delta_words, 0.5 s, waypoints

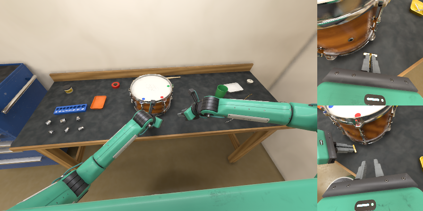R 131 595 459, -43 79 43, 71 0 70, 24. L -3 670 467, 34 77 53, 85 -1 -53, 6. Camera 1499, 0 75 66, 100 0 0

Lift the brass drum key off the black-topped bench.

R left 1 L left 51 up 17 near 38 tipnear 3 cw 31 tipleft 4 close 6
